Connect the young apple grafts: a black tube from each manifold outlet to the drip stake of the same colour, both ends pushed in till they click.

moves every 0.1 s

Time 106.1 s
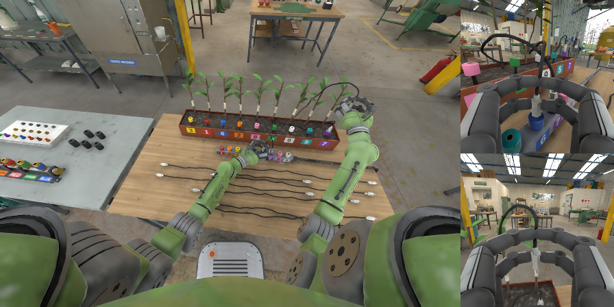C555 R627598384525488596597495474000t519492631i518505632m482510629r482486631e568629266 L549657372581497558558500419000t517508629i518495629m482488628r482511627e465638270 E500555

L497516497
L496521497
L496519497
hold
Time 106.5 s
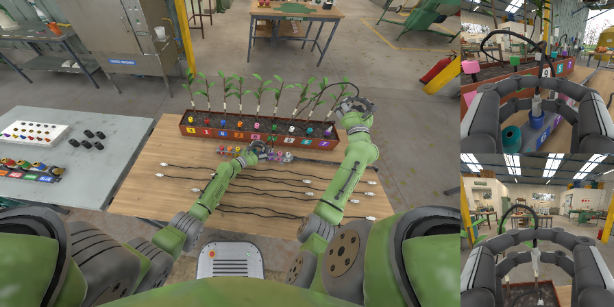C555 R627598384525488596597495474000t519492631i518505632m482510629r482486631e568629266 L549658372581497558558501419000t517508629i518495629m482488628r482511627e465638270 E500555

hold
hold
L497511498
L498505498
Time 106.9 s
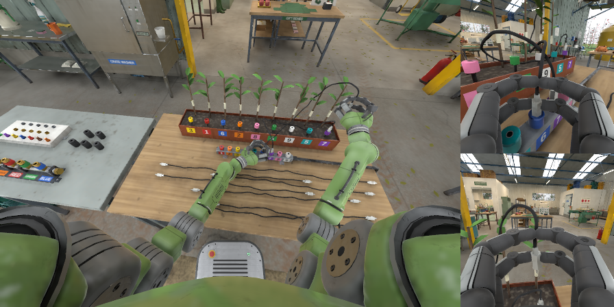C555 R627598384525488596597495474000t519492631i518505632m482510629r482486631e567629266 L549658372581498558558500419000t517508629i518495629m482488628r482511627e465638270 E500555

L498500498
L499495499499500500500
L499494499
hold
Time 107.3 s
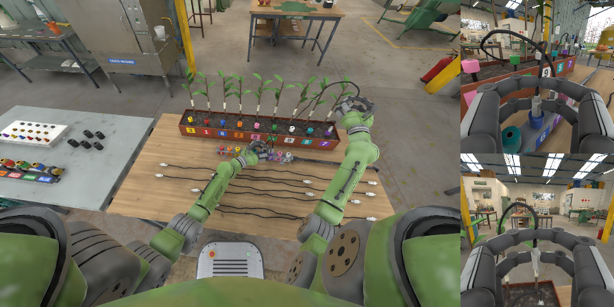C555 R627598383525489596597495474000t519492631i518505632m482510629r482486631e567629264 L548657371581499559559499419000t517508629i518495629m482488628r482511627e464637267 E500555

hold
L498497498t501477481i500533468m500534471
L498499498t501484487i500525478m500527480r500476483
Rt499527475 L498500498t501499497i500504495m500509495r500493497
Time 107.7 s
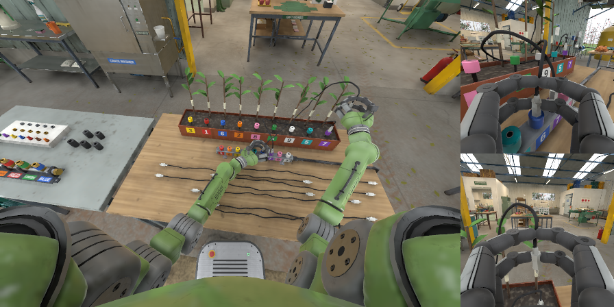C555 R627598383525489596597495474000t519492631i518505632m482510629r482486631e567629264 L548657371581498559559500419000t518508629i518495629m482488629r482511627e464638267 E500555

Lt501511501i500487501m500494501r500507503
L499500499t501513501i500484501m500492501r500510503
Rt499527474m500463467 Lt500513503i500483502m500491501r500510504
Rr500539464 Lt500505501i500492501m500494501r500506502
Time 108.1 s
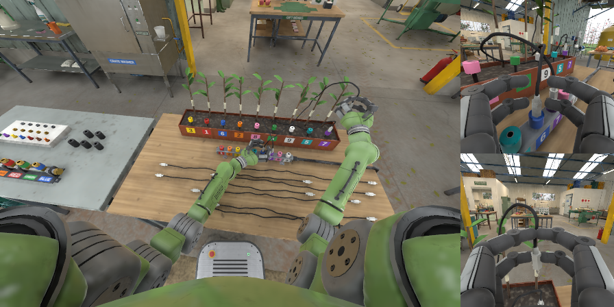C555 R627598383525488596597495474000t519493631i518505633m482510629r482486631e567629265 L548657371581498558558500419026t518521631i518480630m482480630r482520631e464638268 E500555

Rm500463466 Li500498500m500498500r500502500
Lt500498500i500501500m500501500r500499500
hold
Li500501500r500499500
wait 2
L486495489
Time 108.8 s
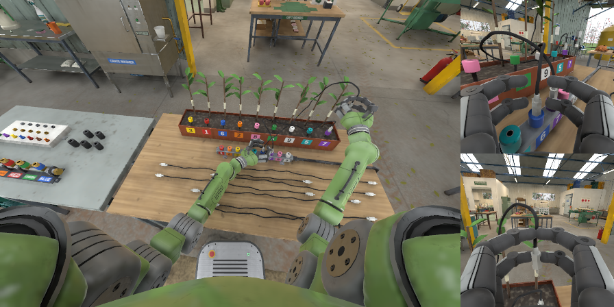C555 R627598383525488596597495474000t519492632i518505633m482510629r482486631e567629265 L548658371581499558558500419024t518520631i518480630m482480631r482520631e464638268 E500555

L473488479
L471471474501502499500
L478454474502504498500
L485442478501505498500
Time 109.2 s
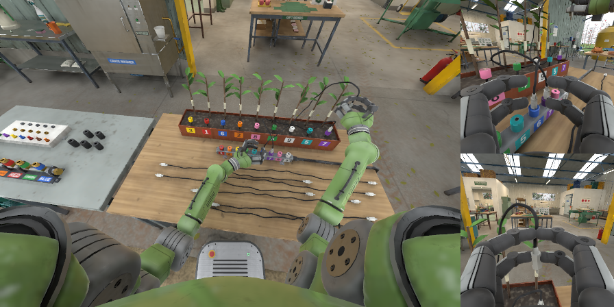C555 R627598383525488596597495474000t519492632i518505633m482510629r482486631e567629265 L539647362583498556556500417024t518520631i518480630m482480631r482520631e457638256 E500555

L489438484501504499500
L487436493501501502500
L480441502502497506500
L469461519503494512500
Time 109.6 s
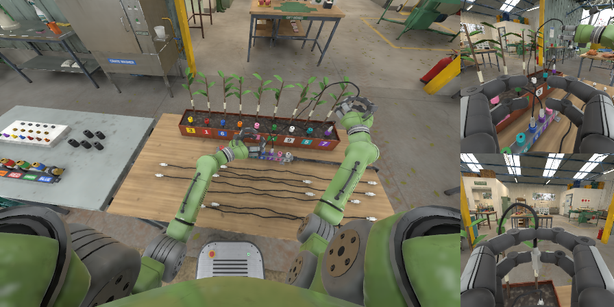C555 R627598383525488596597495474000t519492632i518505633m482510629r482486631e567629265 L532622359583500555555503417024t518520631i518480630m482480631r482520631e455631252 E500555

R496498500 L460484534505493519500
R484500507500497500500 L456506540506493523500
R470502515499494500500 L454518539505494525500
R455503520499491499500 L451524534504495525500
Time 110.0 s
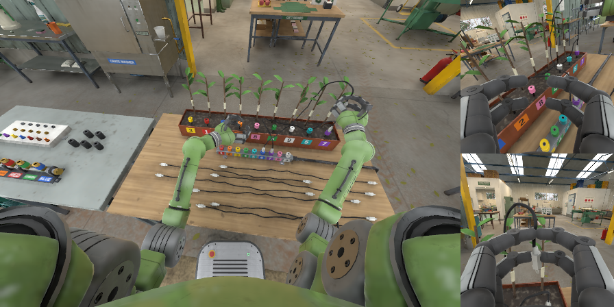C555 R621599387521489597597495478000t519492632i518505633m482510629r482486631e566629265 L515623374575520563558527423024t518520631i518480630m482480631r482520631e455626260 E500555

R446502522499489499500 L448523529504496525500
R441503522498488500500 L445522523504497526500
R440503520498487500500 L442518518504497526500
R440505518498487500500 L440514512504498526500
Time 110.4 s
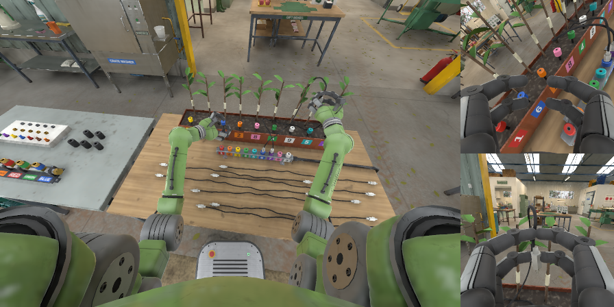C555 R598600396505491599600494494000t519492632i518505633m482510629r482486631e563629267 L492633385561541568547551428024t518520631i518480630m482480631r482520631e453624267 E500555

R440506517498487500500 L439510507504498527500
R439506515498487500500 L437507502504498527500
R438506513498487500500 L437505499503498527500
R438507512498487500500r500540463 L437504497501497526500
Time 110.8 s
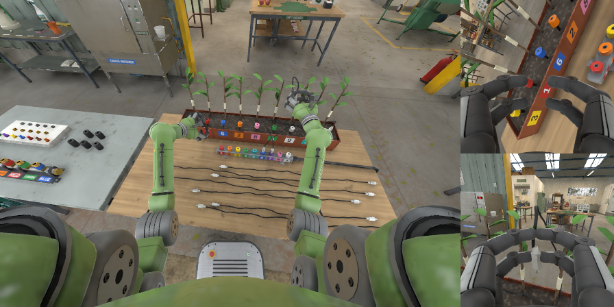C555 R572603403487494599599494512000t519492632i518505633m482510629r482486631e559629270 L466637387541556572525569432024t518520631i518480630m482480631r482520631e449623268 E500555

R438508511497487500500 L437504495499497525500
R438507510497488500500 L437504493497497523500
R438505509497488501500 L437504492496497522500
R439503509498488501500 L438504489494497522500
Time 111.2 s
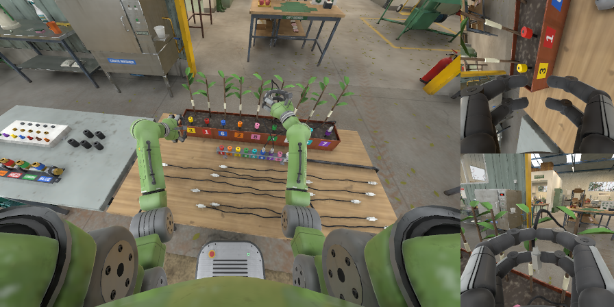C555 R546607408471498596596496529000t519492632i518505633m482510629r482487631e555628274 L439639385517568571504572430024t518520631i518480630m482480631r482520631e446622269 E500555

R438501508498488501500 L439504487493497521500
R438500508499489501500 L439502484491497520500
R438498507499490501500 L441502482490497519500
R438498506499490501500 L444500480490497517500
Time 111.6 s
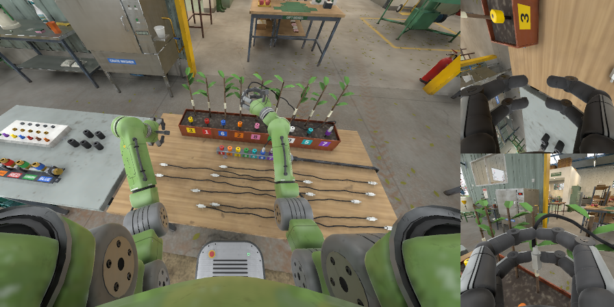C555 R519607411456499590590498543000t519492632i518505633m482510629r482487631e550626280 L412641379493578562487561422024t518520631i518480630m482480631r482520631e442620272 E500555

R438502504499490501500 L449500479490498515500
R441513501500490501500 L458499481491498512500
R447525499500491501500 L469499485493498509500
R463538498500493500500i500461456 L484499491496498505500
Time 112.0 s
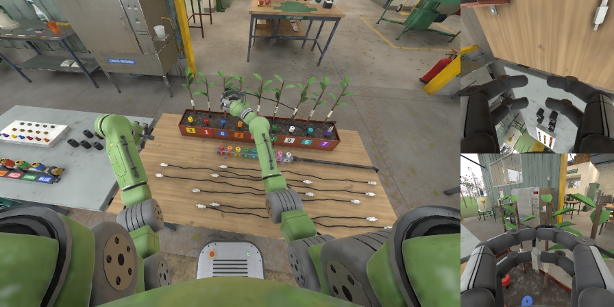C555 R495613413445499584584500555000t519493632i518506633m482510629r482487631e543625285 L393641371478582552480548415024t518520631i518480630m482480631r482520631e438618273 E500555

R478544498 L494499496
R489542498500499499500 L499499498
R495533499
R498518500
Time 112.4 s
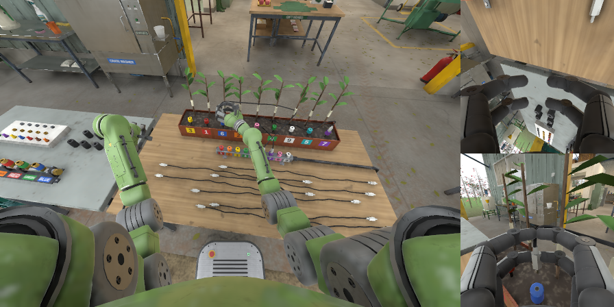C555 R490630413443499582582501557000t519493632i518506633m482510629r482487631e542630285 L392641370476583551480547414024t518520631i518480630m482480631r482520631e437618273 E500555

R499506500
R499500499500500499500
hold
hold
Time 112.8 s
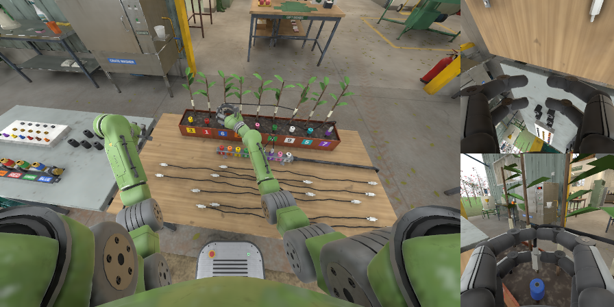C555 R490632413443500582582501557000t519493632i518505633m482510629r482487631e542630286 L392641370476583551480547414024t518520631i518480630m482480631r482520631e438618273 E500555

hold
hold
hold
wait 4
R501506497502500503500
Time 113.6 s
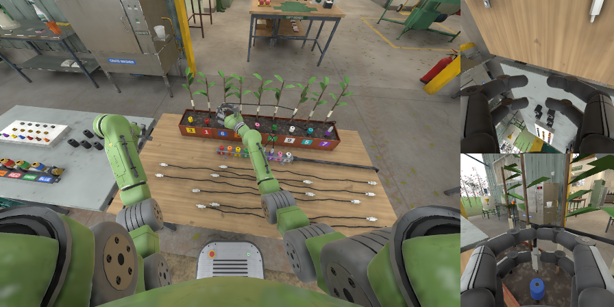C555 R490632413443499582582501557000t519493632i518505633m482510629r482487631e542630286 L392641370476583551480547414024t518520631i518480630m482480631r482520631e438618273 E500555

R502512496503500506500
R503513496
R503509498
R502508499
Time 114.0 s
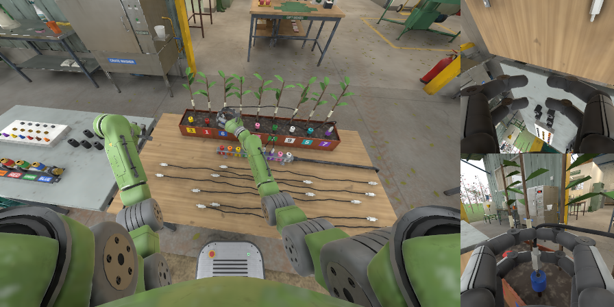C555 R491637412443495582582504557000t519493632i518505633m482510629r482487631e543633285 L392641370476583551480547414024t518520631i518480630m482480631r482520631e438618273 E500555

R501507499
R502508497
R502508496
R502510497
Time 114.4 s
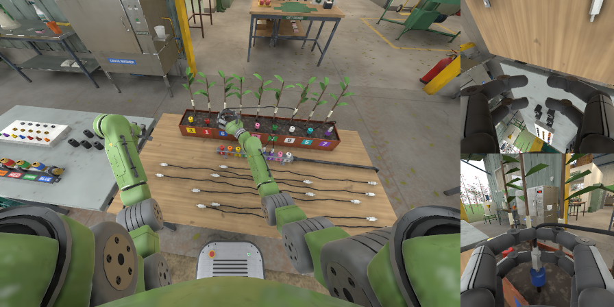C555 R491640412443494582582504557000t519493632i518505633m482509629r482487632e543634285 L392641370476583551480547414024t518520631i518480630m482480631r482520631e438618274 E500555

R502512497500500500500
Rr500539461
hold
R502509498
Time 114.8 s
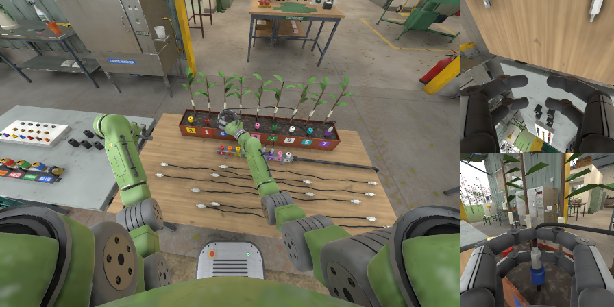C555 R491640412443493582582503557000t519493632i518505633m482509629r482487632e542634286 L392641371476583551480547414024t518520631i518480630m482480631r482520631e438618274 E500555

hold
R502510498
R502515497
R502519497
